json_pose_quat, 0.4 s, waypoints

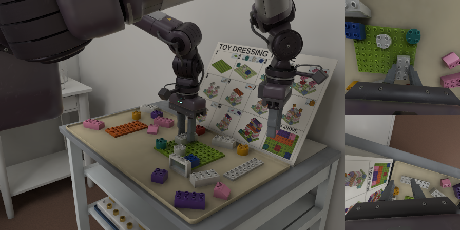R 604 -213 111, 0 0 -100, -93 -36 0, 42. L 529 25 34, 0 0 -100, 3 100 0, 31. Base. Camera -60 -610 422, 60 72 -35, 77 -64 0
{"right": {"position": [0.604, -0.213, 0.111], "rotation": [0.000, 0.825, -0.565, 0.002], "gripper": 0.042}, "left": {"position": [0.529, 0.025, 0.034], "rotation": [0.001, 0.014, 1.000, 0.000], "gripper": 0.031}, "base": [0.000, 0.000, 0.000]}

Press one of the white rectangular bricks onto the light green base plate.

{"right": {"position": [0.606, -0.213, 0.110], "rotation": [0.001, 0.825, -0.565, 0.001]}, "left": {"position": [0.530, 0.025, 0.028], "rotation": [0.001, 0.014, 1.000, -0.001], "gripper": 0.000}}
